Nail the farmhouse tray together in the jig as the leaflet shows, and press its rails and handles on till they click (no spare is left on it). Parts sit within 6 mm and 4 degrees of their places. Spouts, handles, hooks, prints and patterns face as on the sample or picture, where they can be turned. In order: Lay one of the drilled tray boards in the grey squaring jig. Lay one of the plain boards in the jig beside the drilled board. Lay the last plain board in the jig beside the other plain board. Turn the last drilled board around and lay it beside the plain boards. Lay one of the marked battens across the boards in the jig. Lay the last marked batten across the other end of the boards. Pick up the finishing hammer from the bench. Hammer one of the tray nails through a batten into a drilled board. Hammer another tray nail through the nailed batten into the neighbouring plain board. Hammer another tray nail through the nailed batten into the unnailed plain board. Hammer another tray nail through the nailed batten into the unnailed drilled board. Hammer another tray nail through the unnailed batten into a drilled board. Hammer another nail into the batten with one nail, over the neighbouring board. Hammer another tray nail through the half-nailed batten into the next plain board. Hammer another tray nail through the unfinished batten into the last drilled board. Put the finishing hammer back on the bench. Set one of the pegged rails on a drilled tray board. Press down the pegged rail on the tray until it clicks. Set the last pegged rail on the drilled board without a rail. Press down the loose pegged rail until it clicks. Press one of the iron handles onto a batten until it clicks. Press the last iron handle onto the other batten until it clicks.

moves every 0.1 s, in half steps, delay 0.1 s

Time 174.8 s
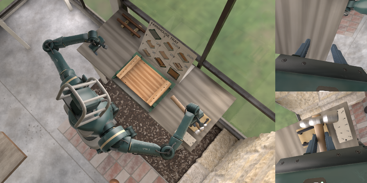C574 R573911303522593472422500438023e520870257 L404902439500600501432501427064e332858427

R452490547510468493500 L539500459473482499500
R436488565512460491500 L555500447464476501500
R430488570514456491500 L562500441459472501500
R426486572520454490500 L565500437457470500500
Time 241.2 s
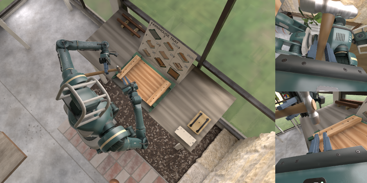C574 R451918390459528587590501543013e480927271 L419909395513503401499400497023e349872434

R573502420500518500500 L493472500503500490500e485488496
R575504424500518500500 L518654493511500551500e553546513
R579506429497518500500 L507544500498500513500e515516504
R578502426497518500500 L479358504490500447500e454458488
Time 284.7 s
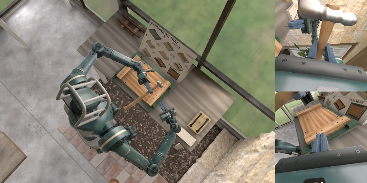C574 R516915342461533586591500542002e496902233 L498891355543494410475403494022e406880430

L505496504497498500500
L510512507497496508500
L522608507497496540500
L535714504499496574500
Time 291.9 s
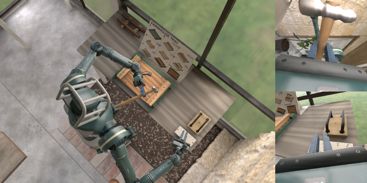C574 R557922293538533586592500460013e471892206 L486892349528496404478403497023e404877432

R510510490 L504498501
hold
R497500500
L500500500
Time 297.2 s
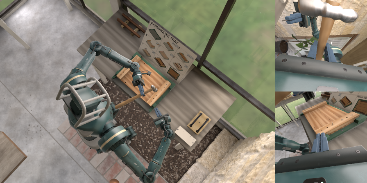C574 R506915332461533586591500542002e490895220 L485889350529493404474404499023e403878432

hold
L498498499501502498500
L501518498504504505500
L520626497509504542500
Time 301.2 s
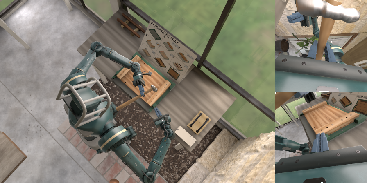C574 R506915332461533586591500542002e490896220 L485891350526494404473404499023e404879431

L500500500502506497500e508490499
L497500500504510498500e514484498
L497500500504510498500
L500518500505510504500
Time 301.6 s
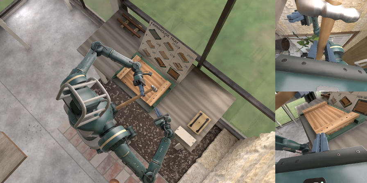C574 R506915332461533586591500542002e490895220 L485891350522495403473404499023e405878431

L517610498508504536500
L533710493511500571500e560550450
L519640494507498548500
L489432502496500475500
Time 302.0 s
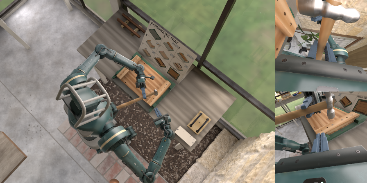C574 R506915332461533586591500542002e490896220 L488915349518505402500400495023e414882425

L470330510492500444500
L493452502498500486500e489482512
L522656494509498554500e546532462
L519636494505498546500
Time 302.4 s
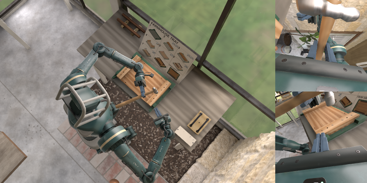C574 R505915332461533586591499542002e490895220 L486902350519501402484401495023e410879429

L489432502495500476500
L473330510491500446500
L493454502498500489500e493484510
L524654495509500554500e547532461
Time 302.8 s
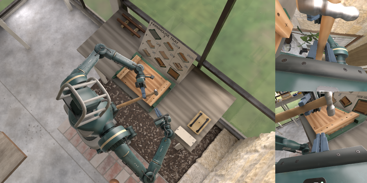C574 R506915332461533586591500542002e490896220 L486906349519501402487401496023e409879429

L521634496506500545500
L489430502495500476500
L467310510489500439500e447452547
L475342506491502448500
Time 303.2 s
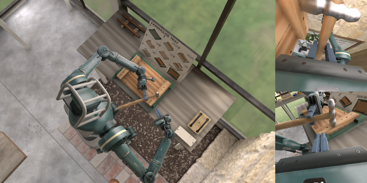C574 R506916332461533586591500542002e490895220 L487912349519504402494400495023e412882426

L490444500
L500492500
hold
hold
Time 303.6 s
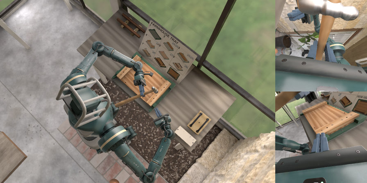C574 R506915332461533586591500542002e490896220 L484892350518497402472404498023e407876430

hold
R489504524 L476478509496510495500
R476508552 L451456515496522492500
R467508567502500501500 L443450519497524490500
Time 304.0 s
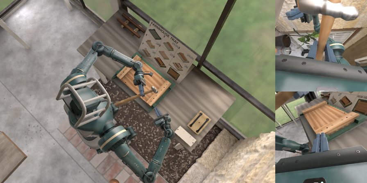C574 R505916334461533586591500542002e490897221 L482890350515496401472404500023e407876431

R465510569 L450456517498520493500
R475514554 L470474510498512496500
R485520529
R494526511 L500498500500502497500
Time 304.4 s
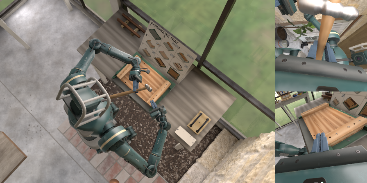C574 R499918348460532586591500542002e492904231 L472882354501494400468405506023e403872433

R499528502 L501498498
R500520497500500500500
R500522497
R501524498
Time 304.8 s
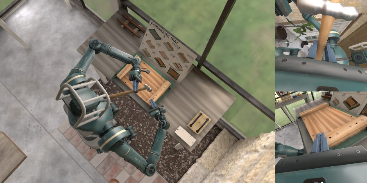C574 R498921349461530587591500541002e491907232 L472882353500494400467406506023e404872433

hold
R501526496
R501528496
R500530497
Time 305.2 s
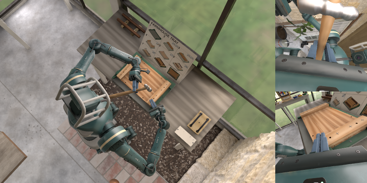C574 R498921350460529587591499542002e491907232 L472882353500494400467406506023e404872433

R500530497
R501532496
R501534496
R501536496
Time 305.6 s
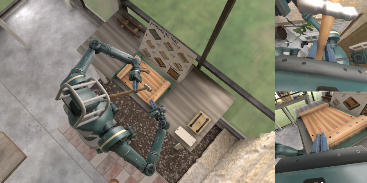C574 R498922350460529587591499541002e490908233 L472882353500494400467406506023e404872433

R500536497
hold
hold
hold
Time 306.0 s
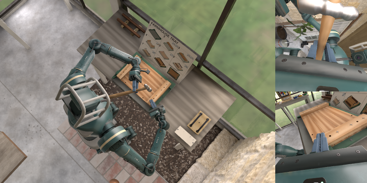C574 R498923349460528587591499542001e490908233 L472882353500494400467406506023e404872433

hold
L506500502
hold
hold
L503498502
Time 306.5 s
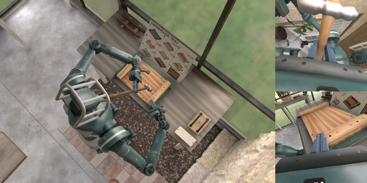C574 R498923349460529587591499542001e490908233 L472882353500494400467406506023e404872433

hold
R501528498
R501516498496500499500
R500506500500500500512
R500502500
hold
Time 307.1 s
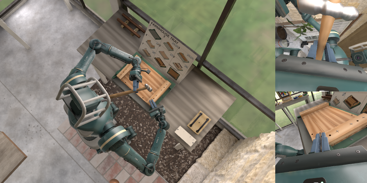C574 R498924350460528587591500542009e489909232 L473882354500494400468406506023e404872433

hold
hold
L500500500
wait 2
R510490480 L500506480500500500500
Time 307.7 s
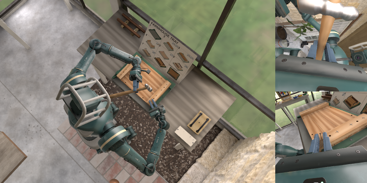C574 R498923349460529587591499542013e490908232 L473882354500494400467406506023e404872433

R519478459 L499510462500500503500
R526472442496500499500 L498512456500500503500
R529472435494500498500 L503532462504498508500e520504490
R526476442494500498500 L522644471519496544500e542522474
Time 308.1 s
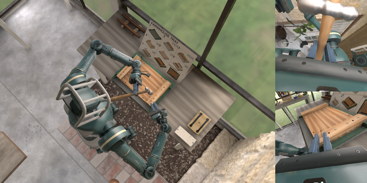C574 R502919342461530587591500541013e490903226 L473884347500494400469405505023e406874432

R520482457496500499500 L530720480530496570500e556540459
R511492478 L504550498504500515500e509514492
L477360510482502451500e461474528
L492472504500500490500e491490508
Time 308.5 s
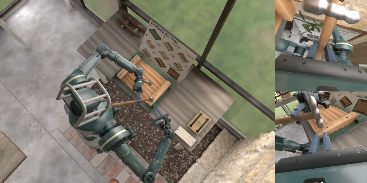C574 R506915332461533586591500541013e490895220 L476908343501503400495400497023e412878427

L517654490519498547500e543532467
R504504501 L507544498500500513500
L482354511480500450500
L491460506498500489500
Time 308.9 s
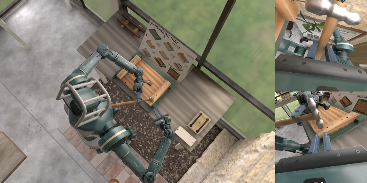C574 R506916332461533586591500541013e490895220 L476909343501504400495400496023e413879427

L517654490521500548500e544532465
L511560496504500518500e517512488
L481356508481500448500e459468531
L488442506496500482500e484482515
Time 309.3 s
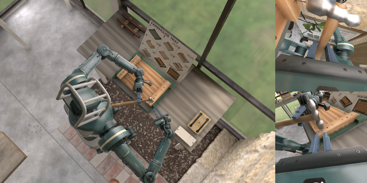C574 R506916332461533586591500541013e490895220 L476911343501504400496400496023e413879427

L516646492519500547500e544532465
L512578494505500524500e520522483
L481350508479500449500e460472530
L469316514478500443500
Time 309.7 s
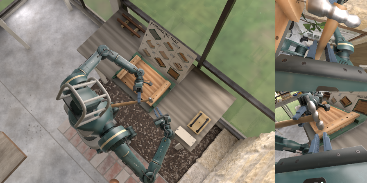C574 R506916332461533586591500541013e490895220 L476912343501505400496400495023e413880426

L482416507490502470500
L499488502
hold
hold
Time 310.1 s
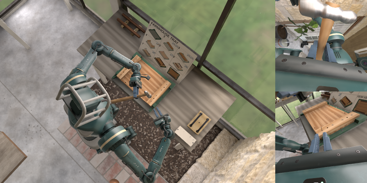C574 R506915332461533586591500542013e490895220 L473889345501495400471404504022e407875431

hold
hold
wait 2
L500498497
hold
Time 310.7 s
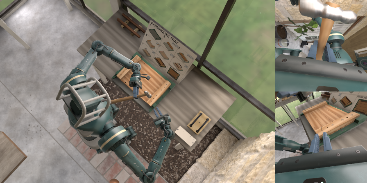C574 R506915332461533586591500542013e490895220 L472888345500495400471404505022e407875431

L498498499
hold
hold
L506496499499498502500
L514516498500496513500
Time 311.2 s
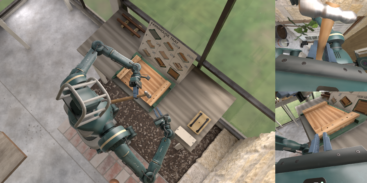C574 R506915332461533586591500542013e490895220 L472888345501495400471404505022e407875431

L529628492515494546500
L534722488529496572500e559542455
L508568496507500520500e521510486
L480352510483500450500e457468533
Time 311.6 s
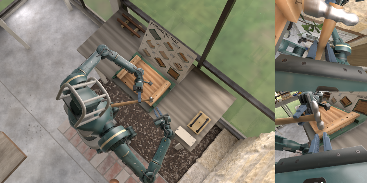C574 R506915332461533586591500542013e490895220 L478915343502505400504400495026e414880426

L487426508494498475500e474480521
L516642492521498546500e537524471
L515602494513500532500
L484372508483502457500
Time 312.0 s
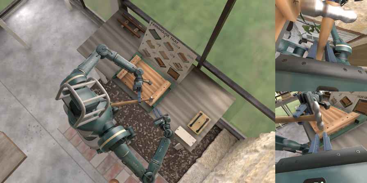C574 R506915332461533586591500542013e490895220 L477915343503506400503400494026e413879426

L480390510487500468500
L509598494514500531500e528514479
L522644491516498545500e544526468
L493438502490500477500e482486514
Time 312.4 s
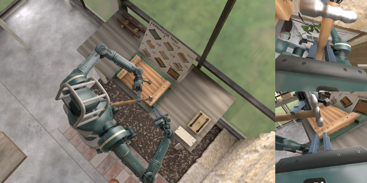C574 R506915332461533586591500542013e490895220 L477914343503506400503400494024e412879427

L476360512484500455500e457470533
L500522500506500509500e509502494
L523664490520498553500e549534462
L504514498499500504500
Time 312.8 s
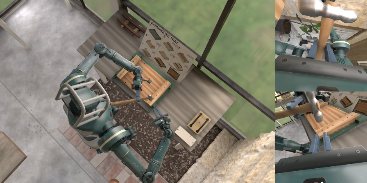C574 R505915332461533586591500542013e490895220 L477912343504505400499400495023e411878428

L479346512483500450500
L492456504497500488500
L520662490523498552500e548530463
L512588494509500527500e526512482
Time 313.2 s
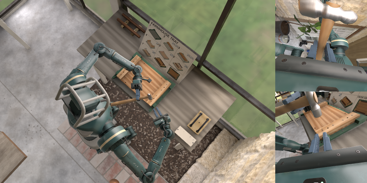C574 R505915332461533586591500542013e490895220 L476908344504503400495400497022e410878429

L483362510483500452500
L482392511489500469500
L511604496514500531500
L523650490515500546500
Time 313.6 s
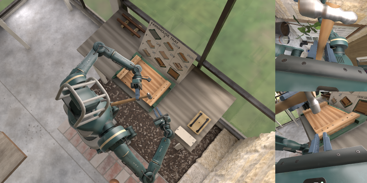C574 R505915332461533586591500542013e490895220 L475898344504500400484401499023e409876430

L494448501492500481500e486488512
L476354512485498454500e457458537
L497504500504500505500e502492501
L523670490522498554500e550534460
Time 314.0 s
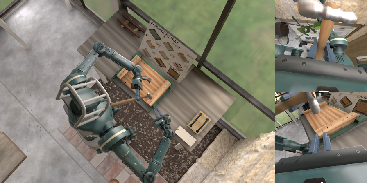C574 R505915332461533586591500542013e490895220 L475899344504499400483401501022e409877429

L508544496505500514500
L479338512481500446500
L472322514478500443500
L484420505492500474500
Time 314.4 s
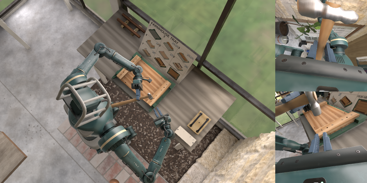C574 R506915332461533586591500542013e490895220 L475894345503496400478402504023e410878429

hold
hold
hold
L498498499501504498500
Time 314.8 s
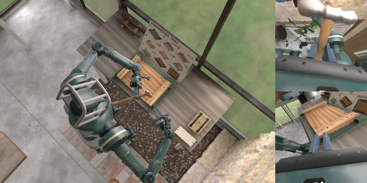C574 R506915332461533586591500542013e490895220 L474891345503495400474403504022e407876431

L500500500501508498500
L500500500501510498500e516488495
L500520500505508504500
L516614492516504535500
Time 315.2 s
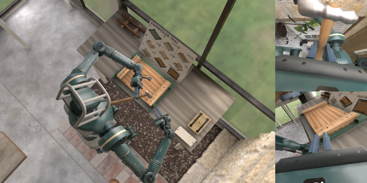C574 R506915332461533586591500542013e490895220 L474891345498495400474403505022e409875430

L530716487528500569500e561554446
L516622492514498538500e533530470
L486400505488500466500e469474527
L478352513484500455500e456458542
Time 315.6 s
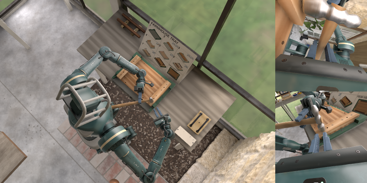C574 R506915332461533586591500542013e490895220 L477917343496505400501400495024e418881423

L502514501502500507500e505500496
L523674490522498557500e551546453
L509562494507500520500e514516485
L483358510482498454500e458464539
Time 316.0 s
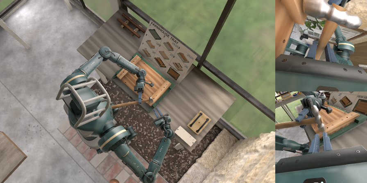C574 R506915332461533586591500542013e490895220 L477917343495506400503400494025e418881423

L482372511483500462500
L507566498510500523500
L524676488522498557500
L502518497501500506500e506504495
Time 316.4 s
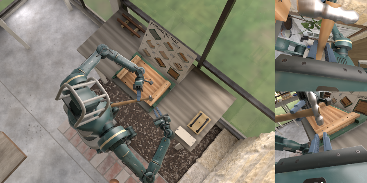C574 R505915332461533586591500542013e490895220 L477915344496506400501400494023e415879426

L478342513481500448500e455452543
L486404509489500472500e472470527
L513612492515498536500e532526471
L521660488519498552500
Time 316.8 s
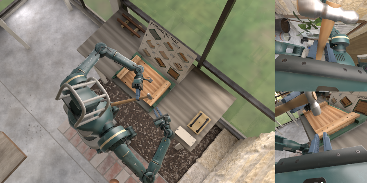C574 R505915332461533586591500542013e490895220 L475905344497502400488401498023e413876428

L497476500496502492500
L476340515483500450500
L491438506494500485500e488478516
L519646492521498548500e543528463
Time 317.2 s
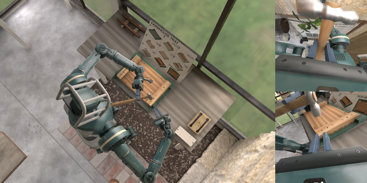C574 R506915332461533586591500542013e490895220 L475901344496499400483401501023e413878427

L519634492517498543500
L490428503490502477500
L475336514480500450500
L496476502498500496500e498488506
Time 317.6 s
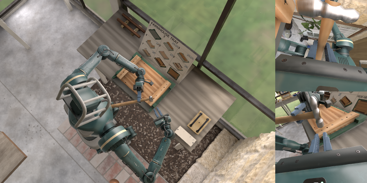C574 R506915332461533586591500542013e490895220 L476905344497501400487401500023e415880425

L523670490522498557500e552538454
L515602494513500532500
L485388506486500462500
L468304516474500438500e445452549
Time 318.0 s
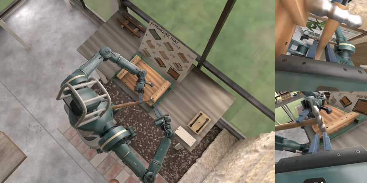C574 R506916332461533586591500542013e490895220 L477915343496505400498400495023e418881423

L480368510483502460500
L494460501
L500496500498500499500
hold
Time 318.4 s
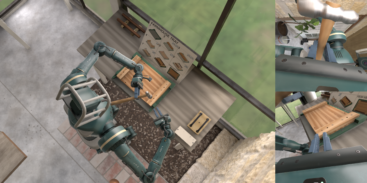C574 R506915332461533586591500542013e490895220 L474892345496497400474404504023e411875429

hold
hold
R498478506497502510533 L510500513498490503500
R495456516495504524500 L521504526497478508500
